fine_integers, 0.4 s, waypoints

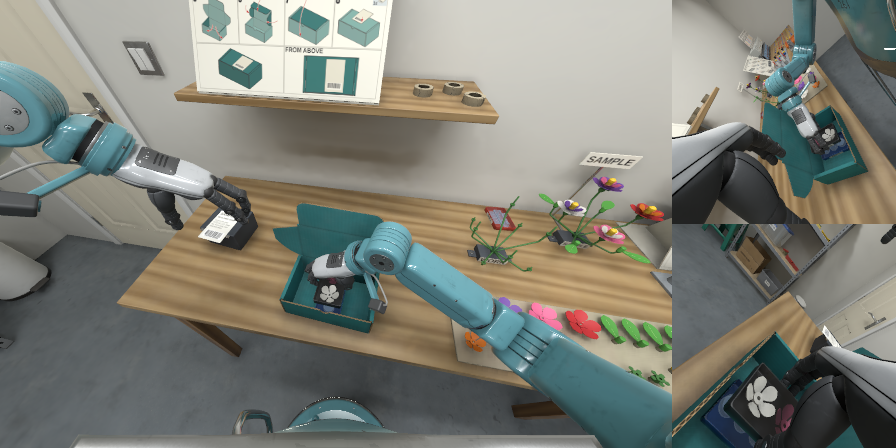R 404 12 84, 13 -3 -99, 24 97 0, 60, tips 14 8 124, 21 83 125, 4 83 125. L 405 213 308, 14 3 -99, -18 98 0, 92, tips 15 7 124, 21 -100 126, 4 -100 126. Base. Head 0 48. Camera 146 0 585, 67 0 -74, 0 -100 0
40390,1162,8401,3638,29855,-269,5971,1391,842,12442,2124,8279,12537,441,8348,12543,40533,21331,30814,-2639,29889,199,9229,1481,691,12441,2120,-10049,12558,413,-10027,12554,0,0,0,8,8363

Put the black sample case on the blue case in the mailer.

40461,1091,4469,3634,29773,-249,4462,1692,4241,11842,2002,6079,12232,452,7119,12324,40527,21324,30822,-2638,29888,198,9219,1486,688,12443,2116,-10043,12560,417,-10045,12553,-5,10,0,-2,8335
